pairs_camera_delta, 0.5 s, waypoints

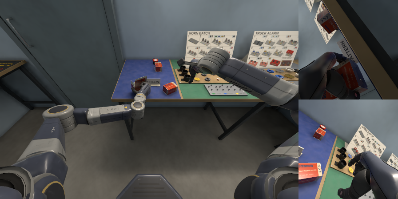R 235 -136 572, 6 45 89, 17 -88 44, 45, tips 15 5 124, 15 88 125, 6 43 74, -10 40 66, -21 39 60. L -66 -87 667, -52 -52 68, -85 37 -37, 81, tips 15 1 125, 24 -96 126, 6 -94 126, -10 -43 56, -22 -42 50. Base. Head 0 46. Camera 468, 0 -70 -72

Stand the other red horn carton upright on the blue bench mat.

R: position x=+54 y=-4 z=+18 rotation rx=-16.1 ry=-10.0 rz=-8.0 grip=+1 thumb thumb_x=+0 thumb_y=+0 thumb_z=+0 index index_x=+0 index_y=+0 index_z=+0 middle middle_x=+0 middle_y=+0 middle_z=+0 ring ring_x=+0 ring_y=+0 ring_z=+0 little little_x=+1 little_y=+0 little_z=+0 | L: position x=+3 y=+16 z=+18 rotation rx=+5.9 ry=-0.8 rz=+1.4 grip=-15 thumb thumb_x=+1 thumb_y=-12 thumb_z=+1 index index_x=+0 index_y=+5 index_z=+1 middle middle_x=+0 middle_y=+8 middle_z=+0 ring ring_x=+0 ring_y=+1 ring_z=+0 little little_x=+0 little_y=+0 little_z=+0 | base forward=+0 left=+0 turn_left=+0.0 | head pan=+0.2 tilt=+0.0
